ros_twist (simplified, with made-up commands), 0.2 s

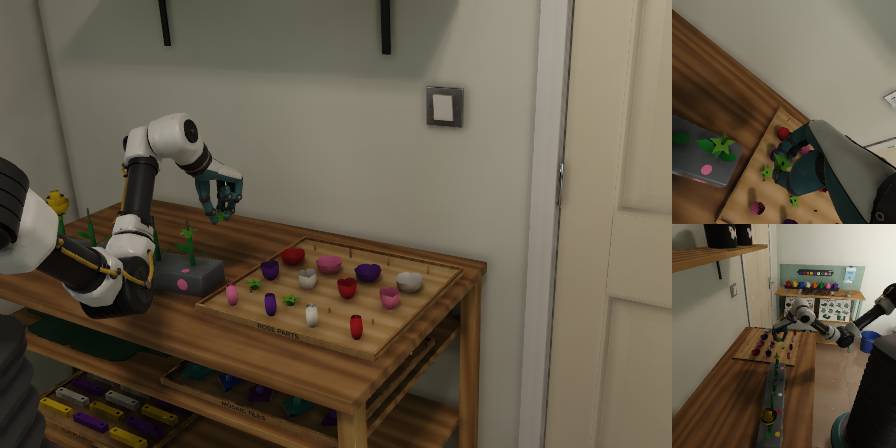R 585 -349 181, 0 -1 -100, 86 -52 0, 10, tips 15 33 125, 24 57 125, 6 59 125, -10 41 60, -21 41 54. Base. Camera -790 -646 693, 93 4 -37, 2 -100 -5

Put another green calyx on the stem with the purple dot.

twist: {linear: {x: 0.096, y: 0.202, z: 0.033}, angular: {x: -0.01, y: 0.02, z: 0.69}}
gripper: {position: 0.000}
thumb: {thumb_x: 0.005, thumb_y: -0.002, thumb_z: 0.004}
index: {index_x: 0.000, index_y: 0.000, index_z: 0.000}
middle: {middle_x: 0.000, middle_y: -0.005, middle_z: 0.002}
ring: {ring_x: 0.001, ring_y: 0.005, ring_z: -0.003}
little: {little_x: 0.000, little_y: 0.000, little_z: 0.000}
cmd_vel: {linear: {x: 0.000, y: 0.000}, angular: {z: 0.00}}
